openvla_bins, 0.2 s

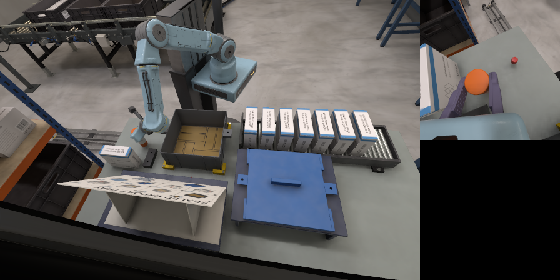R -349 -53 952, -67 11 73, 40 -78 48, 37. Base. Camera 813, -12 -58 -80

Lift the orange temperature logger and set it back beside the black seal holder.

129 131 132 128 128 128 1 128 128 128
